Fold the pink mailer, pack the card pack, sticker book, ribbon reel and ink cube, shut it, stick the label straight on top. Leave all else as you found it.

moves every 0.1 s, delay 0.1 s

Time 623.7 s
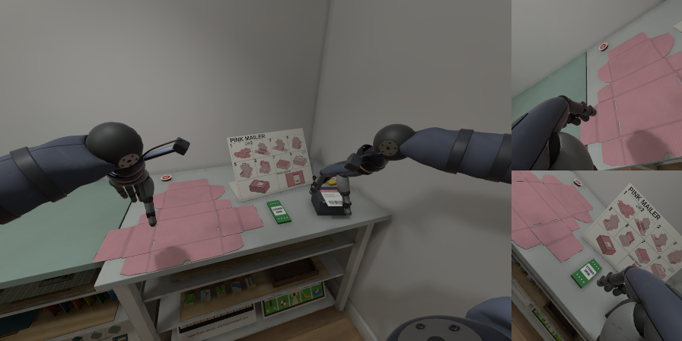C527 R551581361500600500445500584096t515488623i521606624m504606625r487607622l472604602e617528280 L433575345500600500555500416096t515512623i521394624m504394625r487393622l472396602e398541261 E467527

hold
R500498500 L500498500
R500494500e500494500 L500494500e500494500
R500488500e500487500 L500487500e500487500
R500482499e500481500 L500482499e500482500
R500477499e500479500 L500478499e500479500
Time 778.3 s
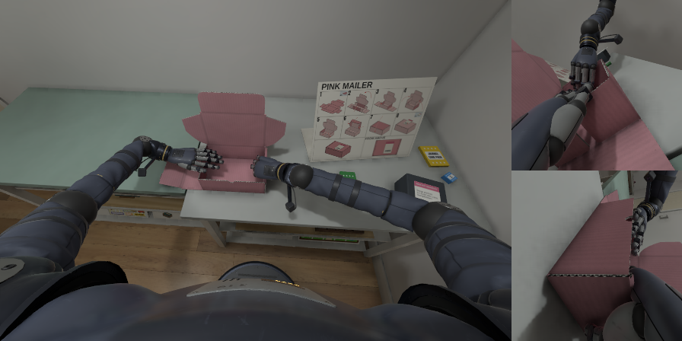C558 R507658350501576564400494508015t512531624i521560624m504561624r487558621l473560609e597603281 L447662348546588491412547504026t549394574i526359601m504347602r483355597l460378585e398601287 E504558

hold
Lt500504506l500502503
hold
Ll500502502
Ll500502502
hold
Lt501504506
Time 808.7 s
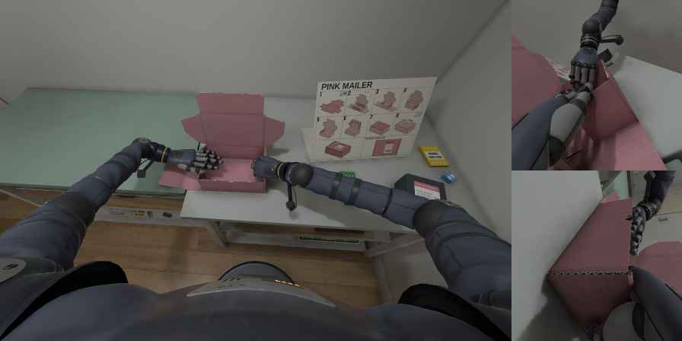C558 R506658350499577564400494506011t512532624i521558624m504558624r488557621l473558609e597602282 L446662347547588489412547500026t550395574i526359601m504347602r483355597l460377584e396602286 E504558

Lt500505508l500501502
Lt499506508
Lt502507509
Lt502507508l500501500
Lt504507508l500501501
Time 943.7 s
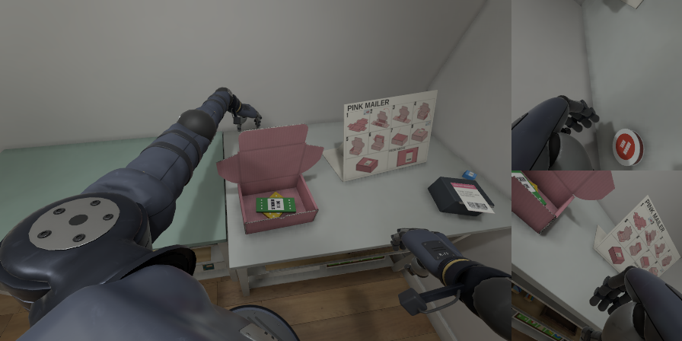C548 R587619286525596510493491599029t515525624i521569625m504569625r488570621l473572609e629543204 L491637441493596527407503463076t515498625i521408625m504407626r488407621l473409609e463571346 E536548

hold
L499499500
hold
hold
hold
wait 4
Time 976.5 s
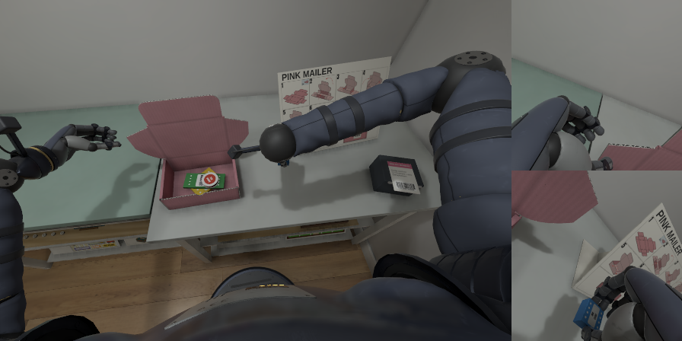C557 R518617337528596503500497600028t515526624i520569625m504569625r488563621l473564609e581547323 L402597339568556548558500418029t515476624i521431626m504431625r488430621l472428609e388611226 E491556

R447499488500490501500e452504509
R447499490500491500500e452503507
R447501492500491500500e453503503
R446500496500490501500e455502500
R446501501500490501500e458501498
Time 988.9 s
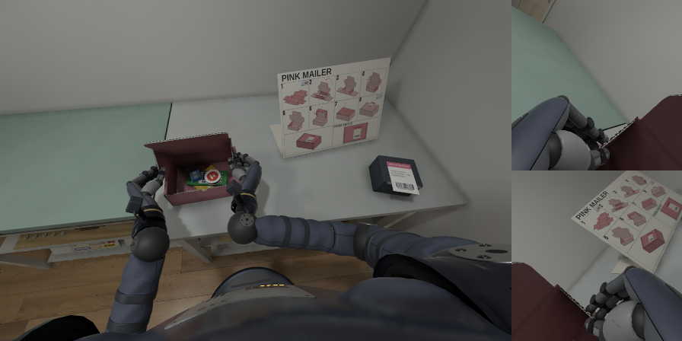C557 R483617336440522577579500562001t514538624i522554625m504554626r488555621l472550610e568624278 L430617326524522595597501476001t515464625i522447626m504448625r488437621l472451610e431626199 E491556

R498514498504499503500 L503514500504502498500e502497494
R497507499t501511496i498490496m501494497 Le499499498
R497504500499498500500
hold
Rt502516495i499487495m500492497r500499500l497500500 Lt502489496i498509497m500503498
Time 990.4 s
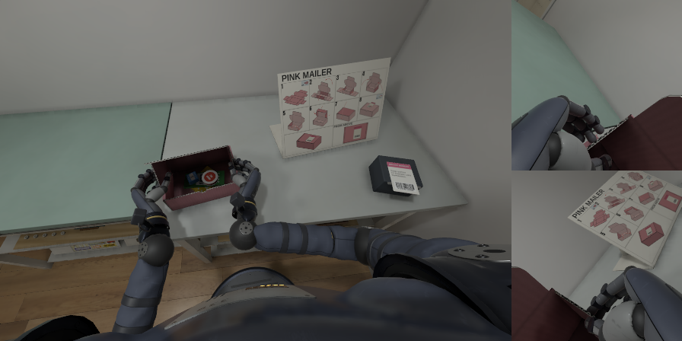C557 R483621335439515577578500562000t515539624i520552624m506553626r488552620l473550609e570625276 L430620325524515596597500475026t515472624i522429625m504433625r488427621l472435609e433625195 E491556

L502501487i500506500m500501500r500506500
L501501475m500503500r500505500l500499500e504487473
L489497471e494483470
L476492475500501501500t500505500i500495500m500496500r500495500l500494500e479482474
L472483492500506505500t500514500i500486500m500486500r500486500l500487500e451483490
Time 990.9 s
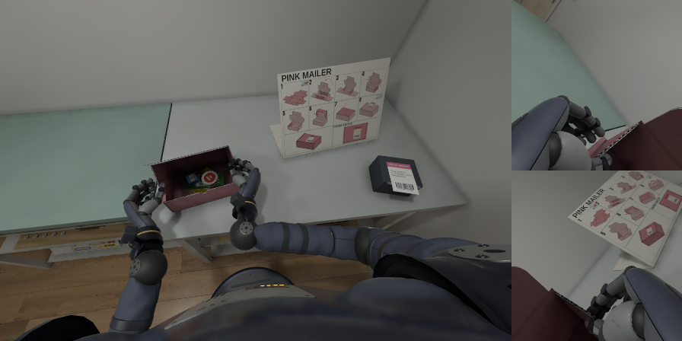C557 R482621335438515577578500563000t515539624i520552624m506552625r488552620l473550609e570625276 L427620315525516596597500475026t515475625i521434625m504434625r488434621l472432609e433621186 E491556

Rm499491496r500499500l495500500 L472475507500511509500t501515498i500480500m500485500r500486501l499481500
L477474514501515510500m500485500r500487500l500486500
L482477514501517509500t500508500r500491500
L487478512499517508500t500501500l501498499
L490478512496516507500
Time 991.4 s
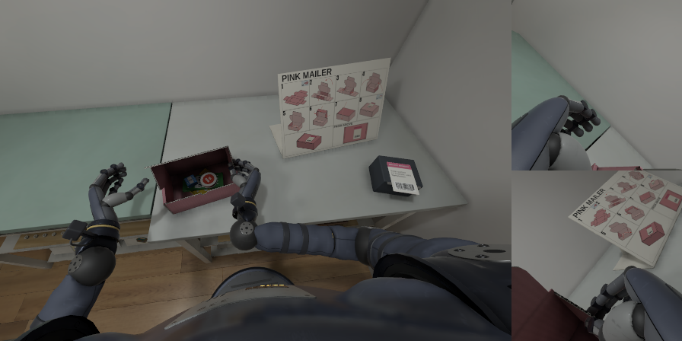C557 R482621335438515577578500563000t515538624i520551624m505552626r488551620l473550609e570625276 L416608318545520587586515452065t515494624i522414625m504414625r487414622l472412610e401609187 E491556

L494479512493516506500t500499500e439445523
L498481511490515506500e444436527
L502482510489514507500l499498499e450427532
L505482511488513507500e460425535
L507483511487511507500e475437534
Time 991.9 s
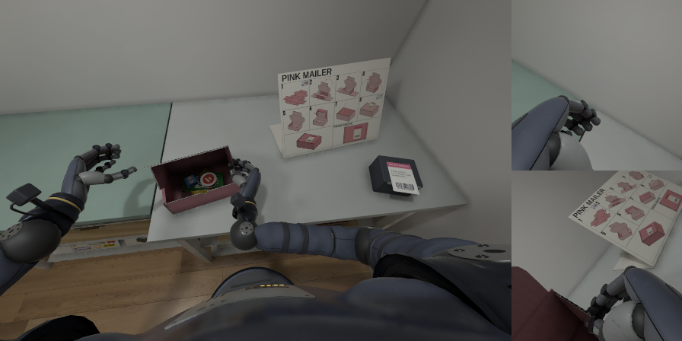C557 R483621335438515577578500563000t515538624i520551624m505552626r488551620l473550609e570625276 L415597323564539566567514427064t515493624i522414625m504414625r487413622l473415610e370576200 E491556

L509483511488509508500l500498499e485453529
L512483511488508509500
L514482511487507510500l500498499
L518482512488507511500l499497499
L521482513489507513500e500459542
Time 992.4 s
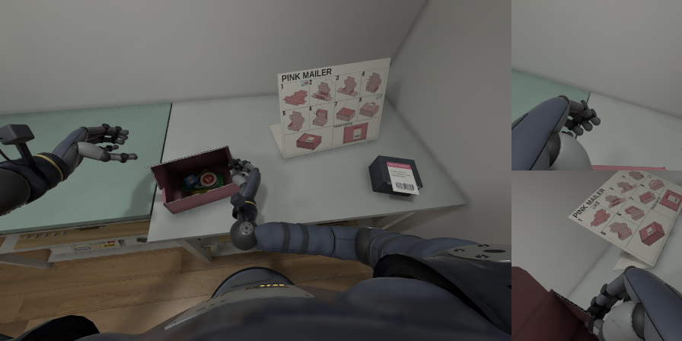C557 R483621335438515577578500563000t515538624i520551624m505552626r488551620l473550609e570625276 L421589328564563544553505415064t515493624i522414625m504414625r488413622l474417611e361552217 E491556

L527486515490507515500l499496499e505446551
L534492517492507517500
L542502518494508516500
L546508519495509514500
Rt505529486m499490494 L548512518494510512500
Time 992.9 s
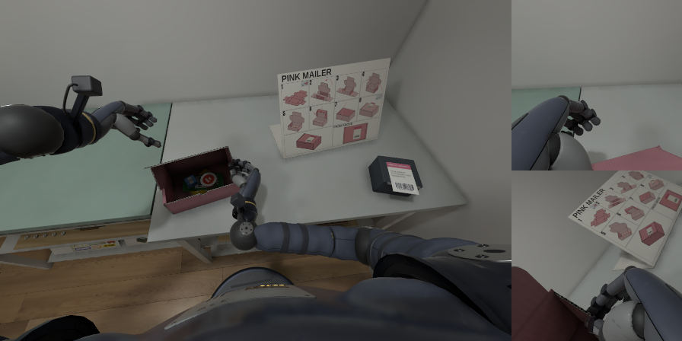C557 R482621335438515577578500563000t515538624i520551624m505552626r488551620l473550609e570625276 L438586336547585524538505408064t515493624i522413625m504414625r488413622l474416611e366525246 E491556

L547512518492512510500e541473557
L542511516492512509500e538482546
L534509513493510508500e535487536
Rm502491495 L522506508495506505500e524491522
L509502504e510496508
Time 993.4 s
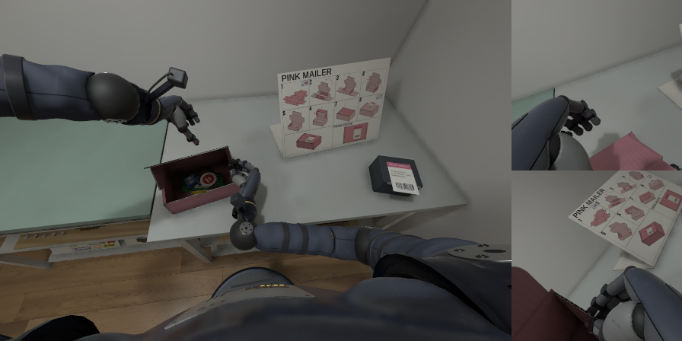C557 R482621335438515577578500563000t515538624i520551624m503552625r488551620l473550609e570625276 L460592343534594504519497402064t515493624i522413625m504414625r488413622l474416611e387512274 E491556

hold
Rl494500501
hold
L500500494500498500500
L500500483499493499500
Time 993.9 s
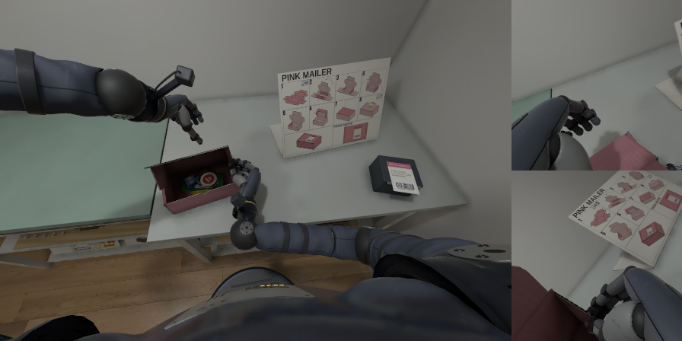C557 R483621335438515577578500563000t516538624i520551624m505552625r488551620l473550610e570625276 L461592342534594503520496402064t515493624i522413625m504414625r488413622l474416611e389510276 E491556

L500500475498489499500
L500500473498489500500
L502507476498492500500
Rl492500500 L505516480
L505523485500499500500
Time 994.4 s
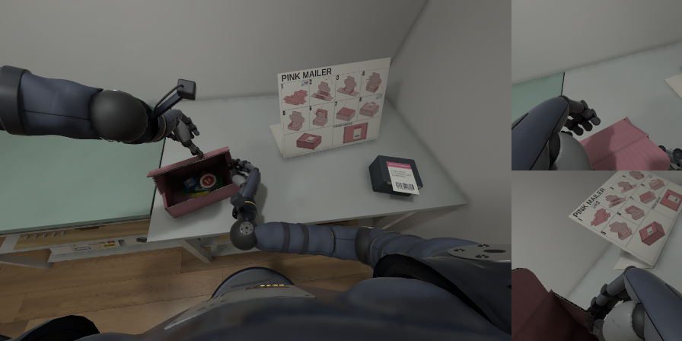C557 R482621335438516577578500563000t515538624i520551624m505551625r488551620l474551610e570625276 L461594331534594506535494406061t517490624i522413625m504414625r488413622l474416611e389509275 E491556

L503527491502500501500
L501527496505501503500t497505500
Rm500492496l489499500 L500523501508501504500t497506500
L500516503508500503500t496506500
Lt496504500
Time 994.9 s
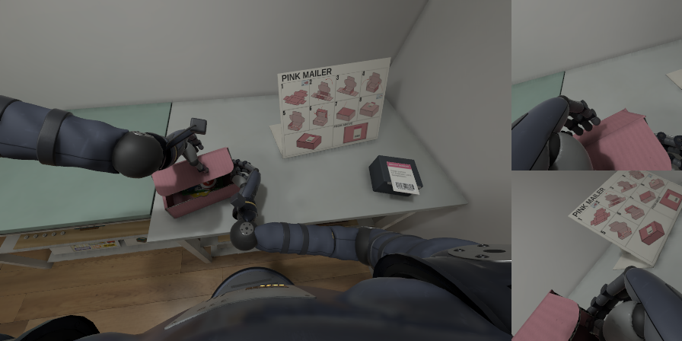C557 R482621335438516577578500563000t515539624i520551624m504552625r488551620l475552610e570625276 L462605328531594514535503406065t517494624i522413625m504414625r488413622l474416611e390517281 E491556

Rl488499500 Lt496501500
hold
Lt496498500
Rt506529487l487500500 L498505502503499502500
L496508504506496503500t496497500e500515509
L497507504e499515507
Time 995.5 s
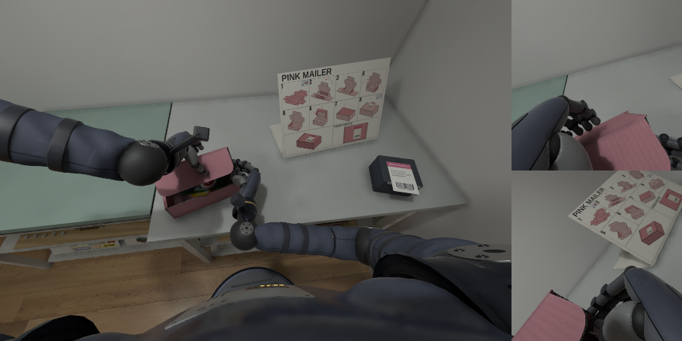C557 R482621335438516577578500563000t515539624i520551624m504552625r488551620l474552610e570625276 L462607329529593521537509408068t515496624i522413625m504414625r488413622l474416611e390522285 E491556

Rl487498499 L498505502497499499500t496495500
L499504500492500497500l499497499
L500503499491500497500t496495500
L500502499493500497500
Rl487498500 Ll500498499
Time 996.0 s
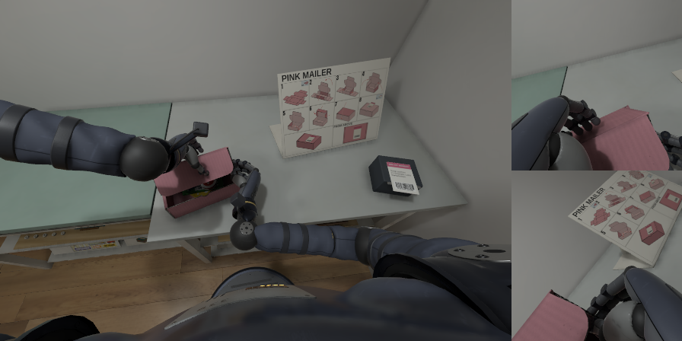C557 R482621335438516577578500563000t515539624i520551624m504552625r488551620l473553609e570625276 L462608329532594512539499408064t514493624i522413625m504414625r488413622l474416611e389522283 E491556

Lt497497500
Lr500501500
Ll499496499
L499489501498500501500t498498500
L499468502496499501500r500502500
L492457503496499500500r500501500
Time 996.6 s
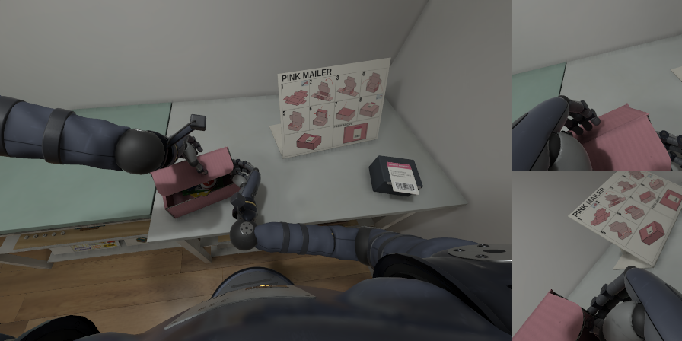C557 R482621335438516577578500563000t515539624i520551624m504552625r488551620l473553610e570625276 L462604328533594509539495408064t513492624i522413625m504413625r488413622l474416611e389520282 E491556

L480459504497500498500t500499500
L467469498497501498500t502501500
L458480487496501499500t502502500e466504450
L455487478e464516445
L456489476503500500500t501501500l499497499e464526440
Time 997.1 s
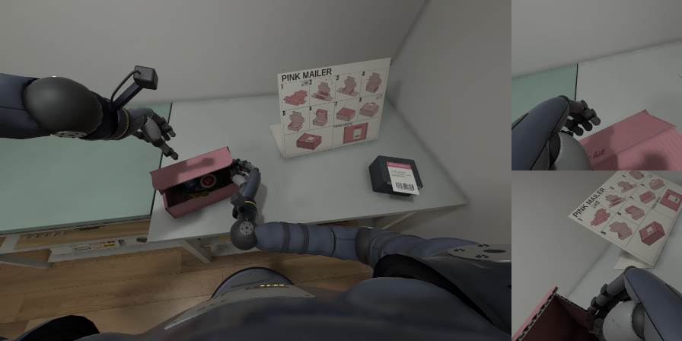C557 R482621335438516577578500563000t515539624i520551624m504552625r488551620l472553610e570625276 L446587325535594503539488409063t514492624i522413625m504413625r488414622l474415610e378511261 E491556

Rt506528486l487498499 L469492482504499501500
L487497492
L498500500500500501500l499498499
hold
hold
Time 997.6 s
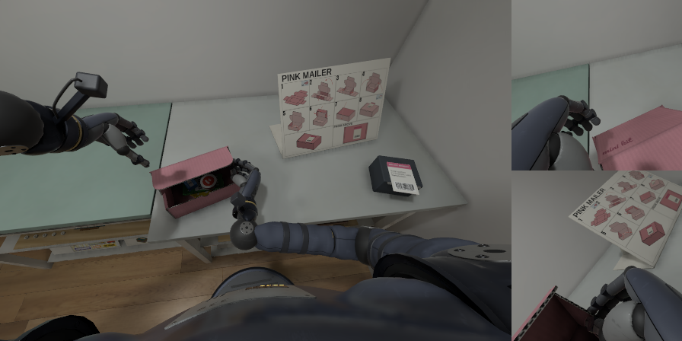C557 R482621335438515577578500563000t516539624i520552625m504552625r488551620l472554609e570625276 L435584319534594507540492409064t515492624i522413625m504413625r488414622l474417611e367520242 E491556

L499500500
Rt505527487l489497499 L497500500500499500500
L494499501500498500500
L489498501501496500500
L484498501501494500500e497503488
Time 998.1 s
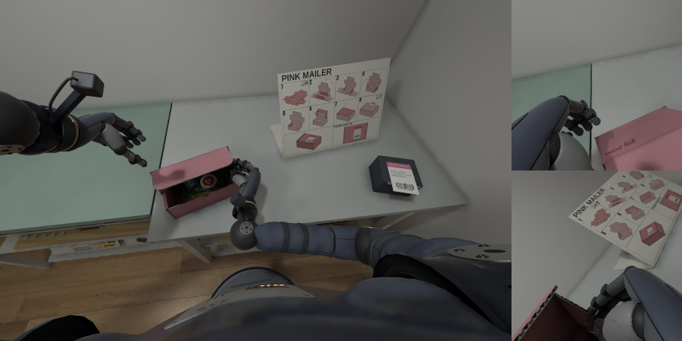C557 R482621335438515577578500563000t516539624i520552624m504552625r488551620l471554609e570625276 L433584319534594508542492409064t515492624i522413625m504413625r488414622l474417611e367520241 E491556

L480498500501493500500e497502485
L477497500501492500500e496506483
L474497499502491500500e495510481
L472498498502490499500e495512479
L472500497501490499500e495514480
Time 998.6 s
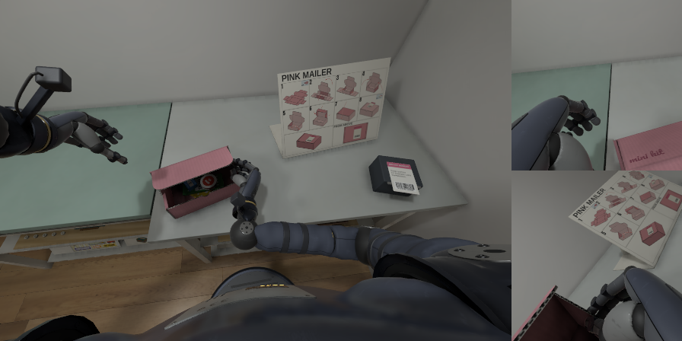C557 R482621335438515577578500563000t516539624i520552625m504552625r488551620l471554609e570625276 L421582319533593516555494417064t515492624i522413625m504413625r488414622l474417611e365524233 E491556

L473501496501489498500e495518480
Rt504527487l490497500 L474503496501489497500e495522480
L477505496501490496500e496525483
L481507496500490495500e496527486
L486509497500491494500e497531490
